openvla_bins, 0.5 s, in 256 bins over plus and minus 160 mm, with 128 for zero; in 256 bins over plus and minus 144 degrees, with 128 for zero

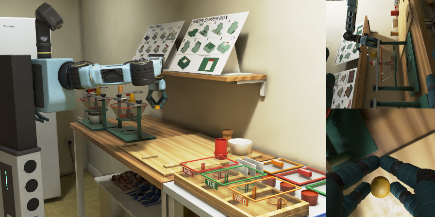R -30 -22 1756, 0 91 41, 100 -2 4, 0, tips 18 -7 130, 19 6 130, -19 19 131, -19 -20 131. L -632 -2 1875, 88 3 -48, 5 98 17, 112, tips 19 66 131, 19 -66 131, -19 -66 131, -19 66 131. Base. Camera 448, -1 -99 -16

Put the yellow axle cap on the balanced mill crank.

72 72 162 128 159 133 0 128 128 128 128 128 128 128 128 128 128 128 128 128 128 128 128 128 128 255 128 128 128 128 128 128 128 128 128 128 128 128 128 128 128
